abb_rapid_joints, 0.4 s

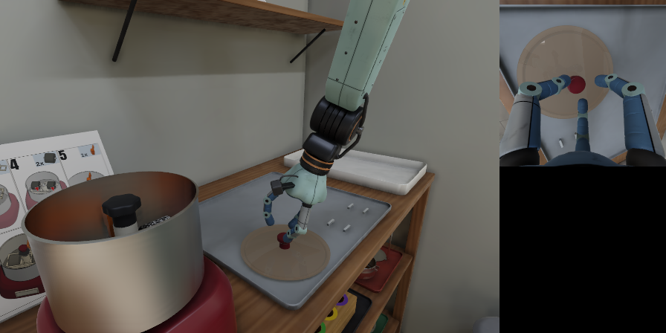R joints 36 23 123 61 24 -45, 392 -215 67, 35 9 -93, 66 -73 18, 43, tips 0 -30 147, 25 15 147, -26 15 146. Torso joints 263. Base. Camera 166 258 385, 52 -79 -33, -84 -54 -2
MoveAbsJ [35.9,22.8,123.5,61.1,24.1,-45.3], vmax, fine, tool0;
g_MoveTo 43.2;
Set_thumb [0.0,-29.5,147.0];
Set_index [25.4,15.0,146.9];
Set_middle [-25.7,14.9,146.5];
Set_torso [262.5];
Set_base [0.0,0.0,0.0];

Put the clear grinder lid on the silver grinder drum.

MoveAbsJ [35.6,26.6,123.9,70.2,22.2,-54.8], vmax, fine, tool0;
g_MoveTo 43.7;
Set_thumb [0.0,-29.8,147.1];
Set_index [25.7,15.3,147.0];
Set_middle [-26.0,15.5,146.7];
Set_base [0.1,-0.1,0.0];
